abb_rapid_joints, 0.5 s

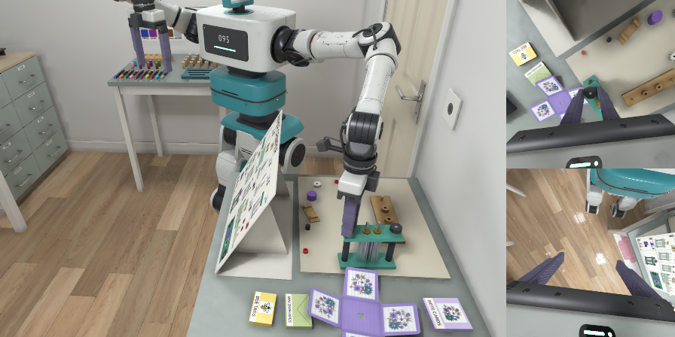R joints 128 34 -92 107 -54 99 -105, 355 -117 1167, 0 0 -100, 0 100 0, 128. L joints -40 111 13 67 -63 71 -95, 406 636 931, 0 0 -100, -97 -23 0, 33. Torso joints 379. Base. Camera 1054 912 1539, -63 -56 -55, -65 76 -3
T_ROB_R: MoveAbsJ [127.7,34.0,-92.0,106.7,-54.3,98.8,-105.0], vmax, fine, tool0;
T_ROB_R: g_MoveTo 128.0;
T_ROB_L: MoveAbsJ [-40.1,110.8,12.8,66.9,-62.7,70.9,-94.9], vmax, fine, tool0;
T_ROB_L: g_MoveTo 33.2;
Set_torso [379.3];
Set_base [0.0,0.0,0.0];

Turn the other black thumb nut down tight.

T_ROB_L: MoveAbsJ [-39.0,114.1,6.6,66.6,-56.8,68.2,-33.9], vmax, fine, tool0;
